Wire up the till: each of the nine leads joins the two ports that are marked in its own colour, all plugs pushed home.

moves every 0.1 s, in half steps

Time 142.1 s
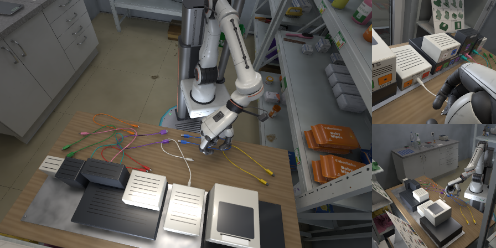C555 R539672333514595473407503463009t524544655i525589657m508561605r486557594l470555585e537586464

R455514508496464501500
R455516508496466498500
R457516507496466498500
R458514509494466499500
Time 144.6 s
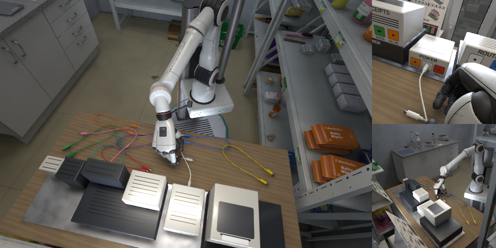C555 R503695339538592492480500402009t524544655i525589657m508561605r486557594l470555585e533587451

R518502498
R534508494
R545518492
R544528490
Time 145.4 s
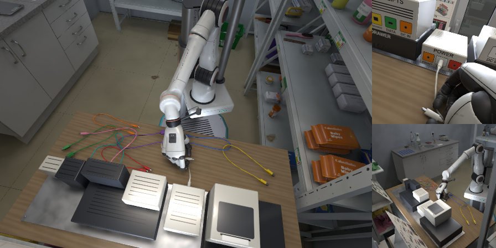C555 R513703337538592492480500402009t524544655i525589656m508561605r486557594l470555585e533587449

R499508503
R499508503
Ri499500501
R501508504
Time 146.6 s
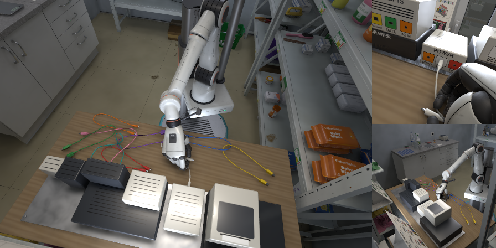C555 R513704337537592492480499402003t524550655i525589655m508561605r486557594l470555585e533587449

R499508503t500503500
Ri500502502
Rt500503500
Rt500501498i500499500m500500499r500500499l501500499
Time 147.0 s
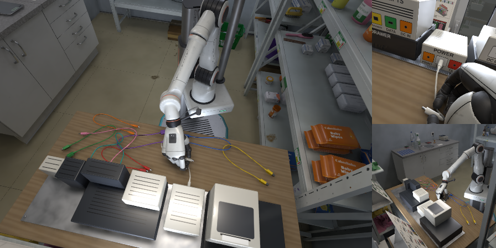C555 R513704337537592492480499402001t525553655i526589655m508561605r486557594l470555585e533587449

Rt500505496i500493498m501500496r500500496l501501497
Rt501510494i501488496m501500495l501501496
Rt502511495i502488496m500500495r500500496l501501496
Rt501508497m500500495r500500496l501501496
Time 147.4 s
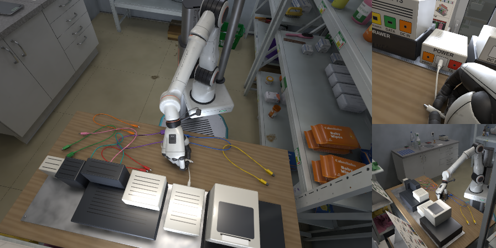C555 R513704336537592492480499402000t525558651i526585654m509561600r486557589l470556580e533587449

Rt501507497i502490497m500500496r500500496
Rt501508496i501489496m500500496r500501496l500501497
Ri501489496m500500496r499501496l500501497
Rt501509496i501488496m500500496r499501496l500501497
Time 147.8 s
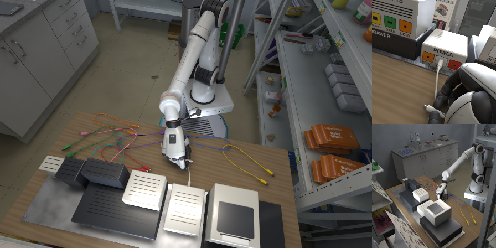C555 R513704336537592492480499402000t525559652i526585654m509562594r486558584l470558576e533587449

Ri502488496m500500496r499501496l500501497
R512496504498498501500m500501497r500501497l500501497
R532480501497494502500t501510495m500501497r500502498l500501498
R552460494498494501500i502488495m500502498r500502498
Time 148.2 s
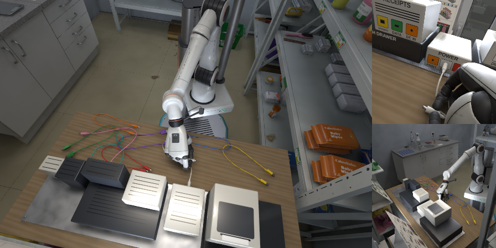C555 R517701336537593491482498402000t525558653i526584655m509563590r486560580l469559573e534587451

R563444487508498497500t502511494i502488495
R570448482518504495500r499501499
R570464479524508496500t502512494
R569480478525512498500
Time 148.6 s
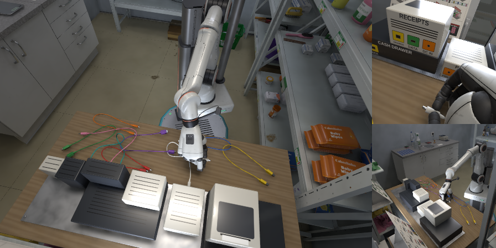C555 R532692333538592502479511403000t525558653i526583655m509564589r485561580l469559572e537586455

R565488478523516502500
R566492480521518506500
R564496481517522508500
R562498480512524511500
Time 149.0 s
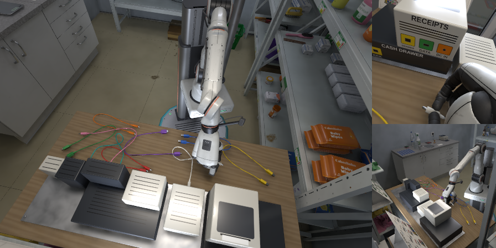C555 R544691329536593510466523409000t525558653i526583655m509564589r485561580l469559572e538587451

R562498480506524513500
R563500479500526514500
R560502479494526513500
R561506476490526514500
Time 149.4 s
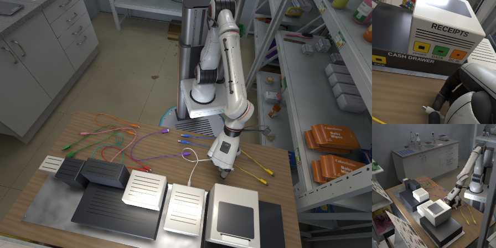C555 R559692323527596503446518418000t525558653i526583655m509564589r485561580l469559572e540587447

R563508472484526513500
R563518465479524512500
R558538457478524510500
R542550462483518507500
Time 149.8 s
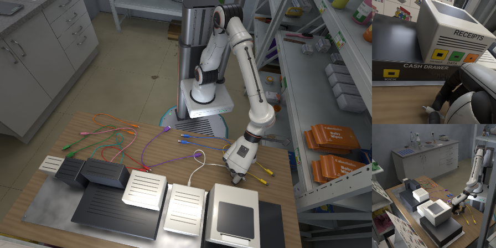C555 R572698314517597486431502428000t525558653i526583655m509564589r485561580l469559572e546589439

R520550479493510504500
R503534493
R497516499
hold
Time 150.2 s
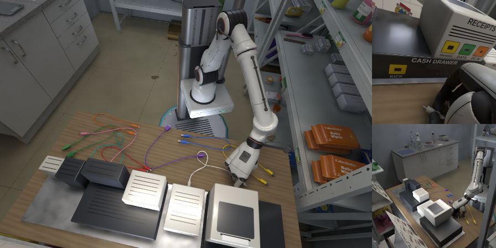C555 R574704312516597484429500429000t525558653i526583655m509564589r485561580l469559572e549591433

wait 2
Rt501506497i501494497
Rt500501500i500499500
Rt500499500i500501500
Rt500498500i500502500
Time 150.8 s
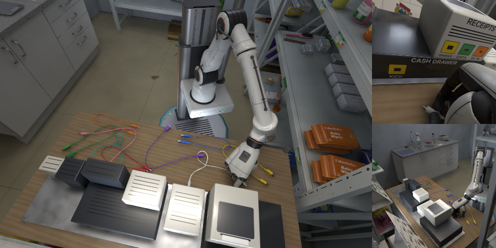C555 R573704312516597484429500429000t525557654i526584656m509564589r485561580l469559572e549591433

Rt500497500i500502500
Rt500497500i500503500
Rt500488502i499507501m500499506r500500504l501497503
Rm500499508r500498505l500498504
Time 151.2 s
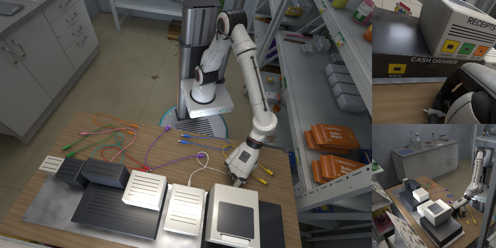C555 R573704312516597484429500429002t525552654i525588656m509563590r485560581l469559573e549591433

Rt500490501i499504501m500500508r500497510l501497508
Rt499494500m500500508l501500505
Rt500495500m500499507r500500505l501500503
Rt500497500m500499506r500500503l501500502
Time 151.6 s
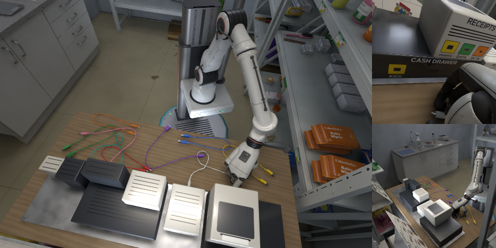C555 R573704312516597484429500429014t524542654i525592656m509562602r485558590l469557580e549591433

Rt500500501r500500503l500500502
Rt500502500i500499500r500499503l501499504
Rt500507499i500496499m500500499r501500500l501499501
R497488502t501511496i502490496m500500496r500500496l501500498
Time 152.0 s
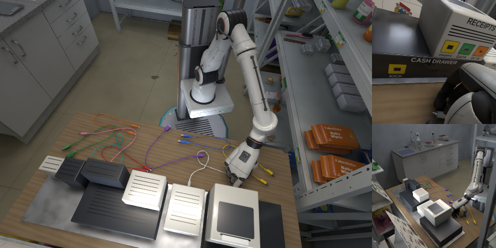C555 R573704312516597484429500429011t525544654i525591656m509562604r486557593l470556584e549591433

R494462506t501515494i502487494m500500495l501501496
R480440513t501512495i502489495m500500495r500500496l501501496
R461434524501500502500t499492504i499505504m500500499r500500499l501500500
R465458519t499490505i499506505m499500506r500500505l500499505
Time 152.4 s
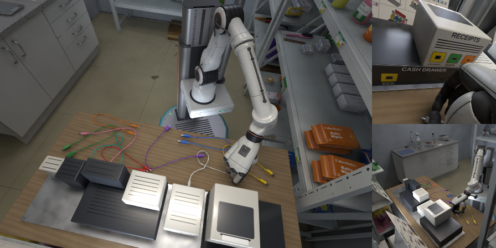C555 R569694315515598484429500430000t525556650i527580652m509562599r486557588l470556579e546589440

R486486507t499492505i499506505r500500503
Rm500500503r500500503l500500503
Rm500501502r500500502l500500501
hold
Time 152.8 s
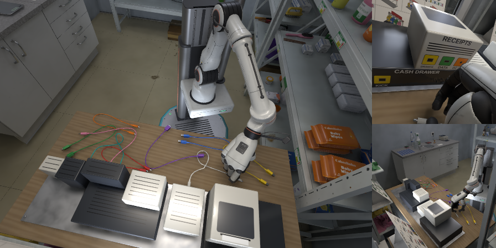C555 R567692316515598485429500429005t525548655i526586657m509561604r486557593l470556584e545588442

R492496506r500500501
R471486514
R449478524
R426472533
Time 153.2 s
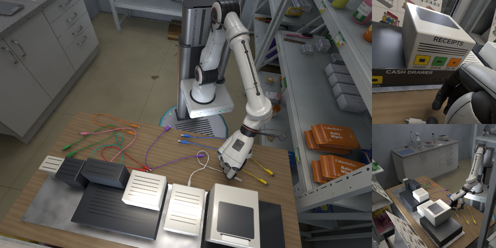C555 R562690318515598485429500430005t524548655i526586657m509562606r486557594l470555585e543587446

R409472537501498502500
R400480533
R399488529
R399492525502500503500
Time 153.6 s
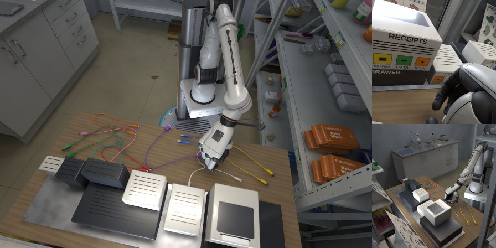C555 R544686325515598485430500429005t524548655i526586657m509562606r486557594l470555585e539586458

R397492523
R395496522502500503500
R397496523502498503500
R399498522
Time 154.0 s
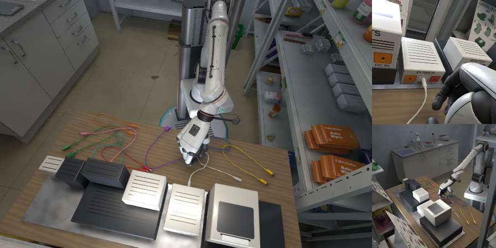C555 R519684330514598487431500428005t524548655i526586657m509562606r486557594l470555585e539586463

R398498520502500503500
R398500520502500503500
R395500520
R395500520501500504500
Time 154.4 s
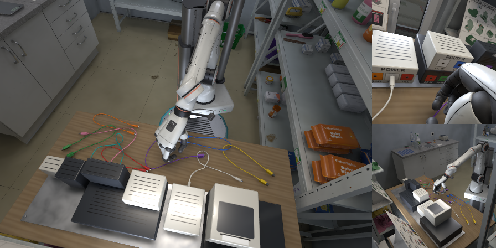C555 R496685335514598488431501427005t524548655i526586657m509562606r486557594l470555585e539586462

R397500518501498504500
R396502517
R395504515502500503500
R398506513
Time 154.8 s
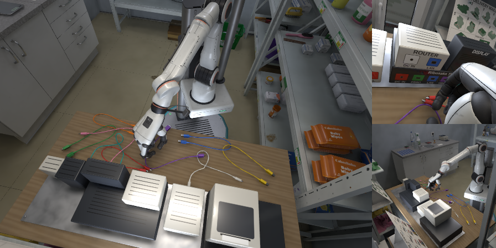C555 R474685339513599489432501427005t524548655i526586657m509562606r486557594l470555585e536586456

R397512508501500504500
R397520501501500504500
R411530497501500504500
R442538496
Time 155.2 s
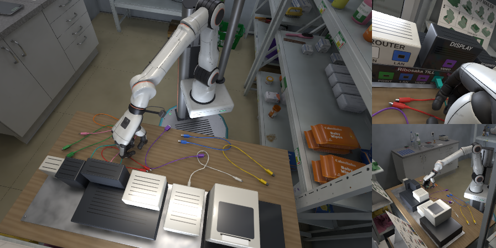C555 R452689340512599490433501426005t524548655i526586657m509562606r486557594l470555585e527588446

R477536498499500503500
R496520501
hold
hold
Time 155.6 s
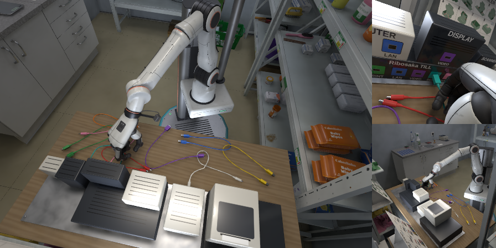C555 R449694339511599490433500426005t524548655i526586657m509562606r486557594l470555585e524589443

hold
hold
hold
R504498499
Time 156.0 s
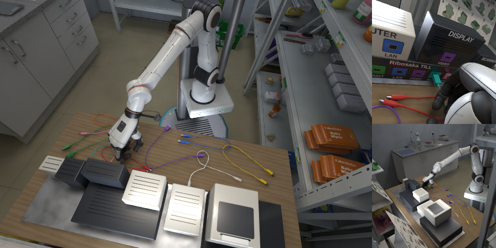C555 R449694339510599490432500426005t524548655i526586657m509562606r486557594l470555585e524589443

hold
hold
hold
R508502490
R514506478
